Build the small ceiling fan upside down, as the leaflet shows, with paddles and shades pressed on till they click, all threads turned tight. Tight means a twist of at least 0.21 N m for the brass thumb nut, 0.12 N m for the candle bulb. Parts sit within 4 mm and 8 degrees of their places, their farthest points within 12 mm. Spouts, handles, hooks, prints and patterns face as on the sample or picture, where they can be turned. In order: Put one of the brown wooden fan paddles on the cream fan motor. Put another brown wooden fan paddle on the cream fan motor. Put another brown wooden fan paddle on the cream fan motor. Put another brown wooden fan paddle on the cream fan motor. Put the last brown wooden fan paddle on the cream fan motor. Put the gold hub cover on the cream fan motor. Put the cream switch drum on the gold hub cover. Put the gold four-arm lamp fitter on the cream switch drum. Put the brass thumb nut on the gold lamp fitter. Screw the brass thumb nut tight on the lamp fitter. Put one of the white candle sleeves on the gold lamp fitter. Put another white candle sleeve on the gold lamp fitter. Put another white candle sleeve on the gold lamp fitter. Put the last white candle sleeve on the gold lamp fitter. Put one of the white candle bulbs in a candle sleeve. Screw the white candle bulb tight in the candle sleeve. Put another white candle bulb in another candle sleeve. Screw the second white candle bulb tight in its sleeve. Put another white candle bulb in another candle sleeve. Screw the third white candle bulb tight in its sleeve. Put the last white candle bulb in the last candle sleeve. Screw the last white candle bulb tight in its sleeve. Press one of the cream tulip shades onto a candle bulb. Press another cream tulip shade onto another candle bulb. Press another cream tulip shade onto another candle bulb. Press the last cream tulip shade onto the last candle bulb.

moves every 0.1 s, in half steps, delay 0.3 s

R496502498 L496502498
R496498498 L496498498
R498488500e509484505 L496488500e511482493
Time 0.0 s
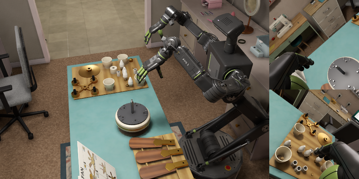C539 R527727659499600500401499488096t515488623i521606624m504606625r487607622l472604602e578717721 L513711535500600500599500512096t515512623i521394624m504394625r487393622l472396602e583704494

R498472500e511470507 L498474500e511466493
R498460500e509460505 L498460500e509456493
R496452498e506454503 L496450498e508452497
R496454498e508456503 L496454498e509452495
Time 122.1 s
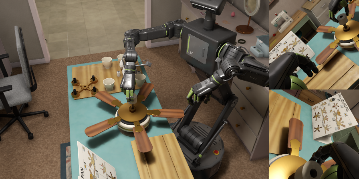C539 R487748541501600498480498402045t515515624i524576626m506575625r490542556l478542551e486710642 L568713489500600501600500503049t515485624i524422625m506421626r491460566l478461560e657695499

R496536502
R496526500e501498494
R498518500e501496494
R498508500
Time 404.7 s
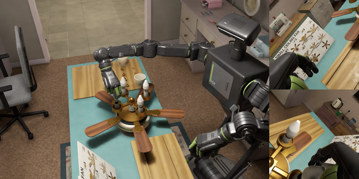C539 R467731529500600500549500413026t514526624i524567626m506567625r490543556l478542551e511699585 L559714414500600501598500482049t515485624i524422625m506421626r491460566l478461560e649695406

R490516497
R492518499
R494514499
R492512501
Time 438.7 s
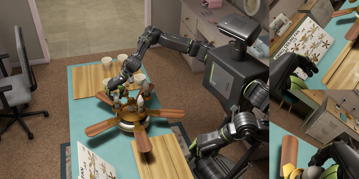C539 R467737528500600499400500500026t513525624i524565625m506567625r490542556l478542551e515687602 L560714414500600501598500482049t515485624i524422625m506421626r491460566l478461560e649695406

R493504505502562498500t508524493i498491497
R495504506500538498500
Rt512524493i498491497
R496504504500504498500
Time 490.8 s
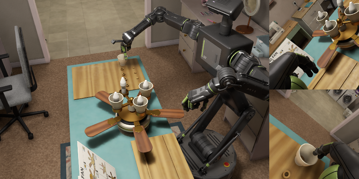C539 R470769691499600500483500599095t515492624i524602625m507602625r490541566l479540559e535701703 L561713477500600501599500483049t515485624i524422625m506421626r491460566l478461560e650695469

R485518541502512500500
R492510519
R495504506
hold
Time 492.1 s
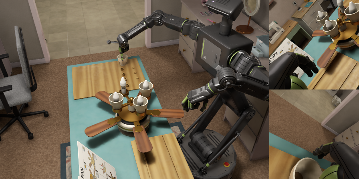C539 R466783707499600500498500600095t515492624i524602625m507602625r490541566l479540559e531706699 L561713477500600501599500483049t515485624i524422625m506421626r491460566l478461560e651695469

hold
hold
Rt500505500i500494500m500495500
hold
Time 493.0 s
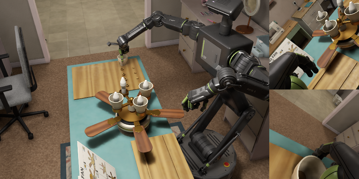C539 R466786707499600499498501600083t515497624i524595625m506596625r490541566l479540559e531706699 L561713477500600501599500483049t515485624i524422625m506421626r491460566l478461560e651695469

Rt500504500i500495500m500495500
Rt500499500i500501500m500495500
Rt500508501i500497501m500497500r500500499
Rt501517500i499493500m500494499r500500497l500500498
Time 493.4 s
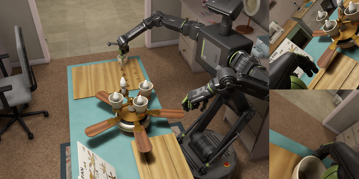C539 R466786707499600499498501600073t515501624i524589625m506590625r490541566l479540559e531706699 L561713477500600501599500483049t515485624i524422625m506421626r491460566l478461560e651695469

Rt501525499i499489500m500491499
R498490498m500490499r500500497l501500497
R498466496i499487500m500488499r500500497
R498442482500496500500r500500497l501500498
R499426458500488500500r500500497l500500498
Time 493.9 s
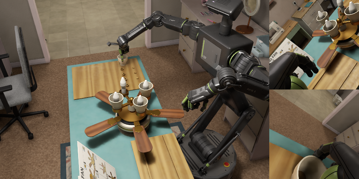C539 R466785707499600499498501600070t515504625i524589626m506589625r490541563l479540557e531706699 L561713477500600501599500483049t515485624i524422625m506421626r491460566l478461560e651695469

R501424436502482500500
R501430420500478500500r500501497l500500498
R502438412500476500500
R502442408500474498500l500501498
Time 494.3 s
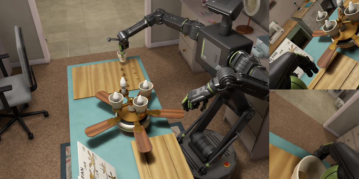C539 R466772701499600499492501600069t515504625i523588626m507589625r490540560l479540554e534703702 L561713477500600501599500483049t515485624i524422626m506421626r491460566l478461560e651695469

R502446408500474498500r499501498e498476496
R503450404500472500500
R503452404500472500500
R503454404500472498500r500501499l500501499
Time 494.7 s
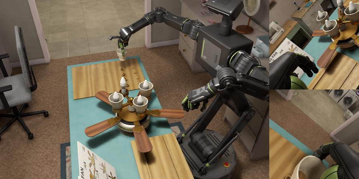C539 R468757682499600500474500597069t515504625i523588626m507589625r491541557l479540552e533700701 L561713477500600501599500483049t515485624i524422625m506421626r491460566l478461560e650695469

R503454402500472498500
R503456402498472500500e487470474
R503456402498472500500
R503456402500472500500
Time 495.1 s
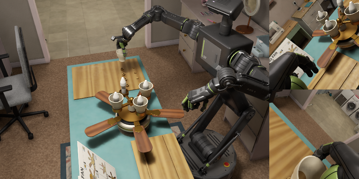C539 R469745658499600500452499588069t515504625i523588626m507589625r490542556l478542551e528693693 L561714477500600501599500483049t515485624i524422625m506421626r491460566l478461560e651695469

R503458402500472500500
R503458402500472498500
R503458402500472498500e489466456
R503458402498472500500e491464455
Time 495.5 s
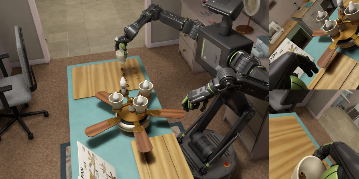C539 R470736640499600500436499577069t515504625i523588626m507589625r490543556l478542551e524688686 L561714477500600501599500483049t515485624i524422625m506421626r491460566l478461560e651695469

R503458402498472500500e493466453
R503458402500472500500
R501458400500472500500
R501458400498472500500
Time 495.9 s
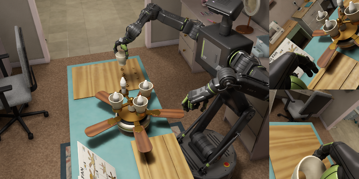C539 R472725616499600499420500560069t515504625i523588626m507589625r490543556l478542551e519680670 L561713477500600501599500483049t515485624i524422625m506421626r491460566l478461560e651695469

R503460400498472500500
R503460402500470500500e506470444
R503462402500470500500e509470441
R501464400498470500500e509476439
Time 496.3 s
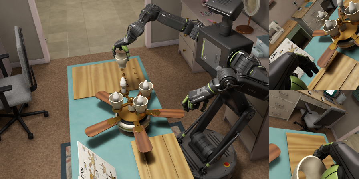C539 R473716596499600499410500544069t515504625i523588626m507589625r490543556l478542551e517677659 L561714477500600501599500483049t515485624i524422625m506421626r491460566l478461560e651695469

R501474400498472500500e509484437
R501484401500472500500e513488441
R501502424500478502500t499522499i500488500
R499522460498488502500
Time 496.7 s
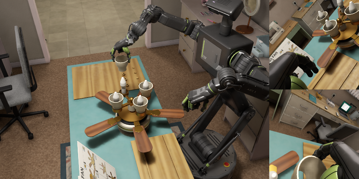C539 R474708575500600499403500523069t515504625i523588626m507589625r490543556l478542551e518672643 L561713477500600501599500483049t515485624i524422625m506421626r491460566l478461560e651695469

R495528489
R494518501
Rt502522499
hold
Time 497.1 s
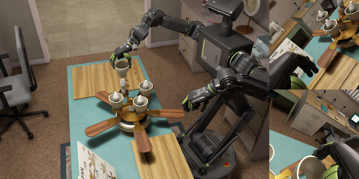C539 R475709561499600499400499510069t513504625i524588626m507589625r490543556l478542551e519674631 L561714477500600501599500483049t515485624i524422625m506421626r491460566l478461560e651695469

hold
R496520498
R496540498502500498500
R494562499
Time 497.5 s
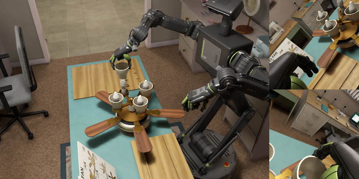C539 R475710561499600499400499510069t514504625i524588626m507589625r490543556l478542551e519674631 L561714477500600501599500483049t515485624i524422625m506421626r491460566l478461560e651695469

R494576499500500500500
R494578499e490520517
R496572500e492516515
R498554500t503522499m499488498
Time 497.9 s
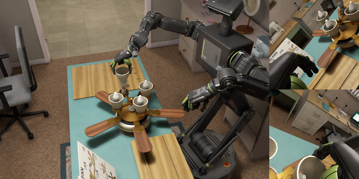C539 R475722561499600500400499510069t514504625i524588626m507589625r490543556l478542551e517680632 L561714477500600501599500483049t515485624i524422625m506421626r491460566l478461560e651695469

R498536500
R498524500501500508500
R500516498502500518500
R506512499502500522500
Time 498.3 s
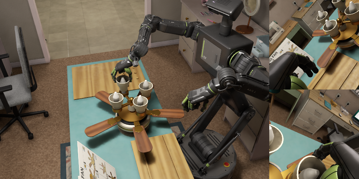C539 R475733561499600500401499510069t515504625i524588626m507589625r490543556l478542551e515683632 L561714477500600501599500483049t515485624i524422625m506421626r491460566l478461560e651695469

R510512499502500522500
R506510499
R500508498
R500506500500500500500
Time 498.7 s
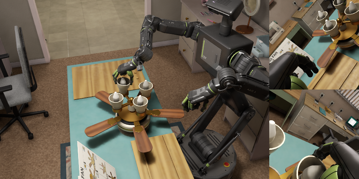C539 R477736561484599501402484510069t516504625i524588626m506589625r490543556l478542551e515684633 L561714477500600501599500483049t515485624i524422625m506421626r491460566l478461560e651695469

R502504500t500522499m499489499
R502504500
R502504498
R498506500500500496500
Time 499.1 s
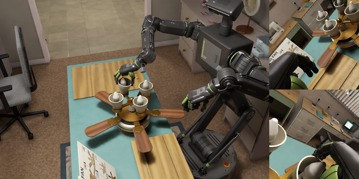C539 R478737561482598501402482510069t516504625i524588626m506589625r490543556l478542551e515684632 L561714477500600501599500483049t515485624i524422625m506421626r491460566l478461560e651695469

R492506499499500490500
R486506500498500484500
R484508500498500482500
R482508500498500482500
